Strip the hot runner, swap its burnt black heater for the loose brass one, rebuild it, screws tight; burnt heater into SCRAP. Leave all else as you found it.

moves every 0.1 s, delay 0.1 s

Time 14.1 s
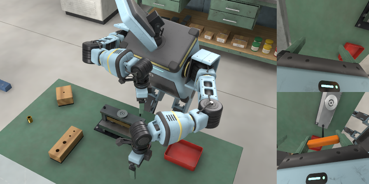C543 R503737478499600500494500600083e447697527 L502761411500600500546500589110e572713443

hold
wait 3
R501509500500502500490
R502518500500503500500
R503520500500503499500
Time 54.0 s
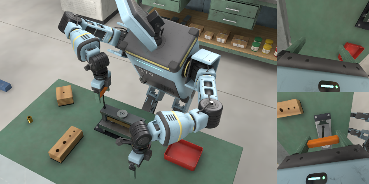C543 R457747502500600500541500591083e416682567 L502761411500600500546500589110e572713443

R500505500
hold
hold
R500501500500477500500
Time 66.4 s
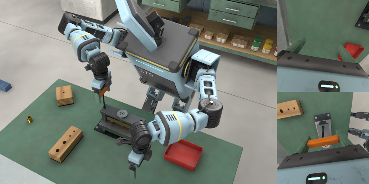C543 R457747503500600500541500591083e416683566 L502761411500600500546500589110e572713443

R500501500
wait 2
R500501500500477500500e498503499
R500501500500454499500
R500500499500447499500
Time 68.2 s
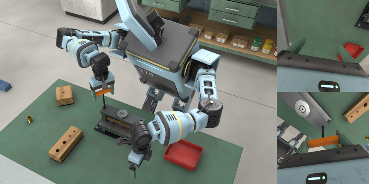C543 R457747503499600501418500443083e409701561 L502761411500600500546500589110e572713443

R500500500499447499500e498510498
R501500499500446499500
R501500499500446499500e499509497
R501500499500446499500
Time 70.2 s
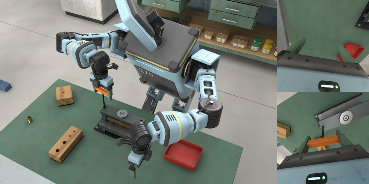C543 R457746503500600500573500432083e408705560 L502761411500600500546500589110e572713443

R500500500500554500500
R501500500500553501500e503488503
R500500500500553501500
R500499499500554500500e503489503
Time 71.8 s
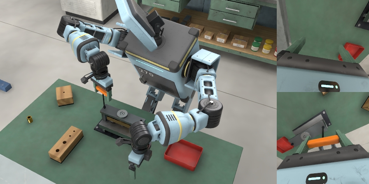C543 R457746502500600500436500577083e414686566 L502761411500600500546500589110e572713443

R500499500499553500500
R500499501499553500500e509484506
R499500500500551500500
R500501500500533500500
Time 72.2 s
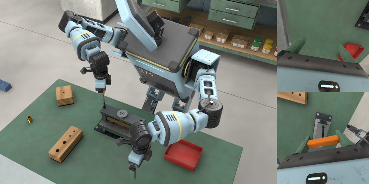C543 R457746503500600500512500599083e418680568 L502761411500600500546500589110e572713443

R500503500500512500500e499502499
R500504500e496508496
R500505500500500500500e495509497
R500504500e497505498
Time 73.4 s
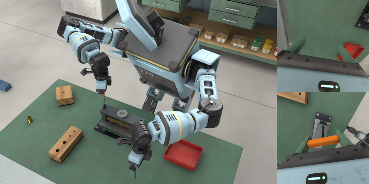C543 R457747503500600500489500599083e413688565 L502761411500600500546500589110e572713443

R500499499500447500500
R501499499500448500500
R500499500500448499500e496512497
R500500500499447499500
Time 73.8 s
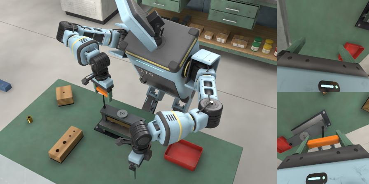C543 R457747503499600501420499561083e411693563 L502761411500600500546500589110e572713443

R500500500499447499500e498506499
R501500499500447500500
R501500499500447500500e498508497
R500500499500447499500
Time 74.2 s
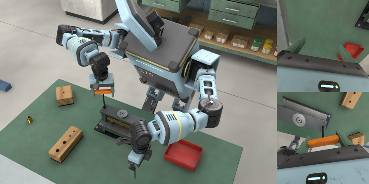C543 R457747503500600500401500484083e410697563 L502761412500600500546500589110e572713443

R500500500500447499500e497509499
R500500500499447499500
R501499500500447499500
R500499499500448499500e498510497
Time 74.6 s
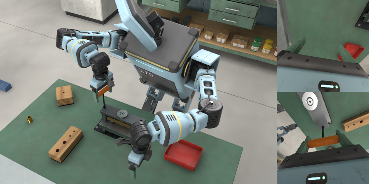C543 R457747503500600500444500417083e409702561 L502761411500600500546500589110e572713443

R500500499500447499500
R500500499500447499500e499509497
R501500500500447499500
R501500500500447499500e499507498
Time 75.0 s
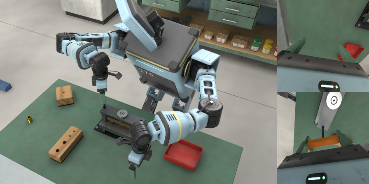C543 R457747503500600501521501402083e408706560 L502761411500600500546500589110e572713443

R500500500500447499500
R500499499500448499500
R500499499500448499500e499509498
R500500499500447499500e500501500
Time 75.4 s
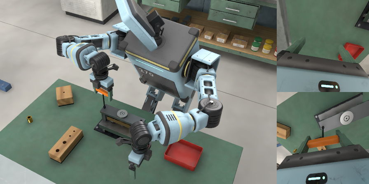C543 R457747503500600500585501447083e408710558 L502761411500600500546500589110e572713443

R500500500500451499500
R500499500499470500500
R500500500500490500500
hold
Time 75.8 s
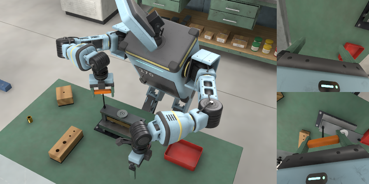C543 R457747503500600500599500510083e408712558 L502761411500600500546500589110e572713443

R500500500500500500500
R500499500e500496501 L500500502500500500478
R500493500500504500500e501486503 L497499510e501499499
R500486500500510500500e503478505 L494497521
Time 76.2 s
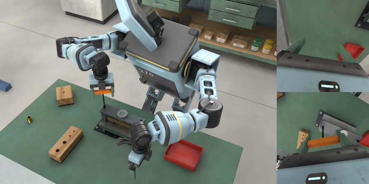C543 R457747503500600500599500512083e408711558 L502761412500600500546500589106e572713443

R500481500500520500500e504477505 L491497534
R499478501500529500500 L487494544
R495483504499533500500 L485493551
R488493509500535500500 L485495554
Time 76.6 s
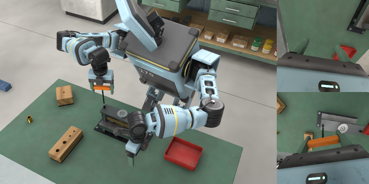C543 R457739503500600500599500483083e409702560 L498759426500600500546501589088e573712443

R481500515500540500500e490496523 L484494554
R475504519500545501500e488497529 L484493554
R473505521500548501500e487499533 L485493554
R472506521500549500500e488500534 L485494554
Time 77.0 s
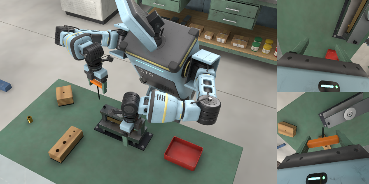C543 R449738509500600500571500429083e405700570 L492757450500600500546501589088e568709444

R472507521500550500500e490500534 L485494554
R472507522500550501500 L485494553
R472507522500550501500 L486494550e473489511
R472507521500550500500 L487495545e474489512
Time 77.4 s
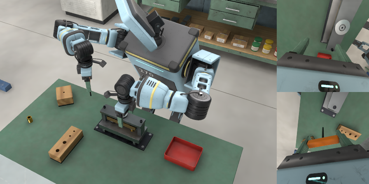C543 R437741519500600500502500400083e401701585 L486754474500600500546500589088e558705448

R473506521500550500500 L491497534e480492510
R472506521500550501500 L494498522
R472507520501550501500 L497498511501501500500
R473507521500550500500e500506529
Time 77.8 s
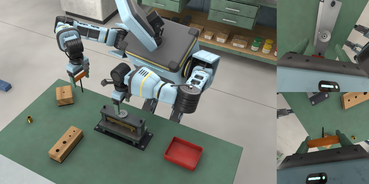C543 R425744529500600500432500427083e399704600 L481752489500600500546500589088e549701452

R473506521500550501500e500508529 L500500500500500500500
R473506521500550501500e500512525
R472507521500550500500
R471507521500550500500
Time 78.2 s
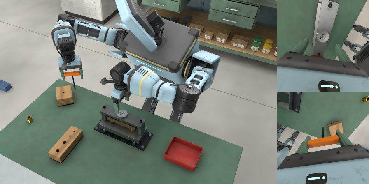C543 R413747538500600500400500495083e399708612 L481752490500600500546500589088e548701453

R472507521500550501500
R473506521500550501500
R474506520500549500500
R475507519500546500500
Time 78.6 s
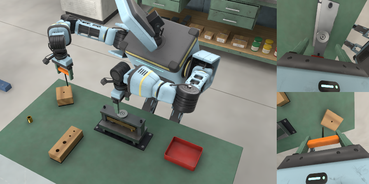C543 R400750548500600500425500566083e400714623 L481752490500600500546500589088e548701453

R480512515501536501500
R486517511501525501500
R492521506500513500500
R498521502499505500500
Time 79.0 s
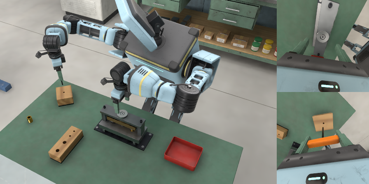C543 R391756555500600501472499596083e402718629 L481752490500600500546500589088e548701453

R500513500
hold
hold
hold
hold
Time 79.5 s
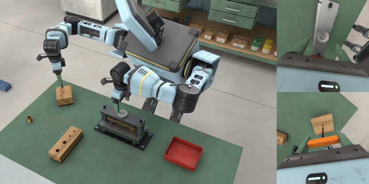C543 R391761555500600500476500597083e402720630 L481752490500600500546500589088e548701453

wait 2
R501508500 L498512500500500500492
R501516500e502501502 L497525500
R500518500e501501502 L499535501
R500515500e501501501 L500537501
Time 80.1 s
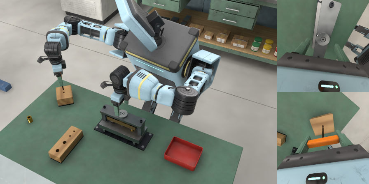C543 R391766555500600500476500597083e402721631 L480759490500600500546500589080e547704452

R501515500 L500531500
R500514500 L500520500
R500515500 L500510500
R500517500
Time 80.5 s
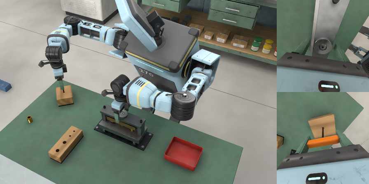C543 R391773555500600500476500597083e402721631 L481771491500600500546500589080e546711451

R500517500
R500515500
R500509500
hold
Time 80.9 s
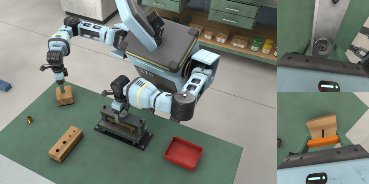C543 R391780555500600500476500597083e402723631 L480771491500600500546500589080e546711451

hold
hold
L500500500500500500460
L500500500500500500460
L500500500500500500460
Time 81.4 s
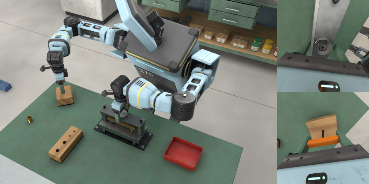C543 R391780555500600500476500597083e402723632 L480771491500600500546500589069e546711451

L500500500500500500460
L500500500500500500490
L500500500500500500490
L500498500500500500490
L500494500
L500490500
L500486500
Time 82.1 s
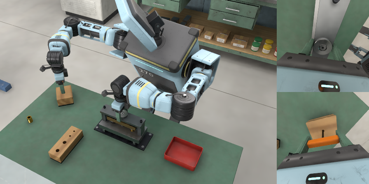C543 R391780555500600500476500597083e402723632 L481771491500600500546500589058e546711451

L500486500
L500486500
hold
hold
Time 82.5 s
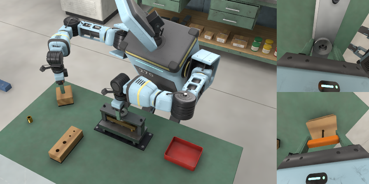C543 R391780555500600500476500597083e402723631 L481768490500600500546500589058e546709451

hold
hold
R501500500500500500527 L500486500
L500476500
L500467500
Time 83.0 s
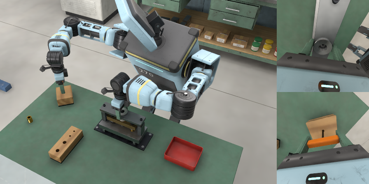C543 R391780555500600500476500597083e402723631 L480766490500600500546500589058e547709451

R500499501500498500500 L500465499
R500497501500490500500 L497469495
R499494500500479500500 L494477489
R499491500500468500500 L490487482
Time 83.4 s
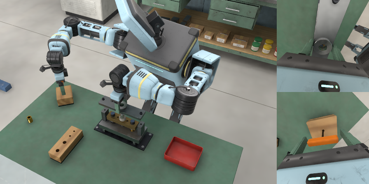C543 R391779555500600500470500595110e402723631 L480754489500600500546500589058e547703452

R499489499500460499500 L488496476e500500500
R499488499500456499500 L486503471e497504500
R499487500500455500500 L484506468e495507500
R499487500500454500500 L487507473e495508500
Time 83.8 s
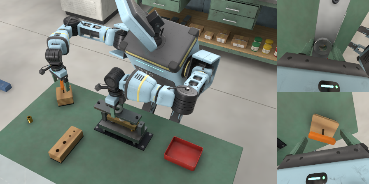C543 R390775555500600500423500564110e402722631 L474753479500600500547500588058e547704453

R498487500500454500500 L489506479e496508500
R499487500500454499500 L492510485e495509500
R499487500500454499500 L493517487e496510499
R499487499500454500500 L493525486e496514499
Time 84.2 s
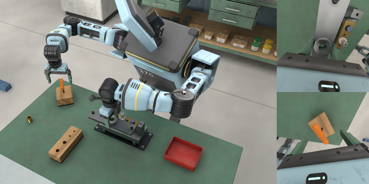C543 R390769555500600500400500499110e402721630 L469759468500600500546500589058e544709452

R499487499500454500500 L493530485e496516499
R499488500500456500500 L495536489e495520499
R499488500500459500500 L496537494500499500500e494519500
R499491501500467500500 L498538498e496519500
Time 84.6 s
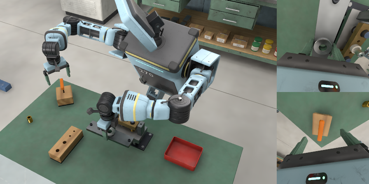C543 R389763554500600500424500435110e402720629 L466774462500600500546500589058e542717452

R499494501500477499500 L500537500e497519500
R500497501500488500500 L501534501e499518500
L501529502e497516501
R501500501500500500500 L501522502e496512502
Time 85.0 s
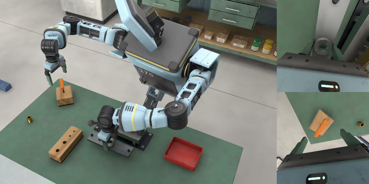C543 R389760554500600500453500412110e402719629 L465793461500600500546500589058e541727452

L500513501e499507501
L500507501e498504501
L500505501e498503501
L500499501e499500500
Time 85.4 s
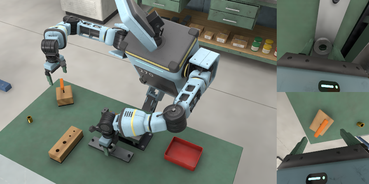C543 R389760554500600500453500412110e402719629 L466803461500600500546500589058e540732452

R500500500
L501499501
hold
L500495500500500500500
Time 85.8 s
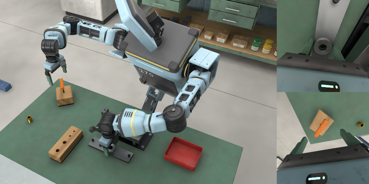C543 R389760554500600500453500412110e402719629 L465803461500600500546500589058e540732452

hold
hold
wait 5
L500495501500500500520
L501501501
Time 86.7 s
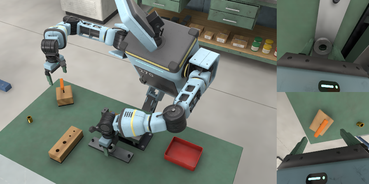C543 R389760554500600500453500412110e402719629 L465803461500600500546500589058e540732452

L501504501
L502507501
hold
hold
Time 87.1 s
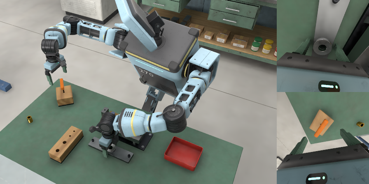C543 R389760554500600500453500412110e402719629 L465803462500600500546500589078e540732452

hold
L501495500
L501484500
L500467500
L500454500
L501446501
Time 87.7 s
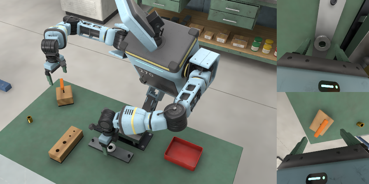C543 R389760554500600500453500412110e402719629 L465796462500600500546500589078e541728452

L502443502
L504445507
L507450514
L512460525
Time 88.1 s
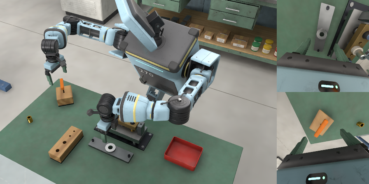C543 R389760554500600500453500412110e402719629 L466771463500600500546500589078e543716452

L518472535e508479501
L521485541e509483500
L522495544
L519500539
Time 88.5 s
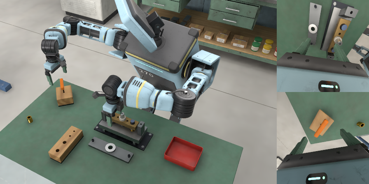C543 R389760554500600500453500412110e401720628 L474758477500600500546501589078e546707452

L514503528
L508502516
hold
hold
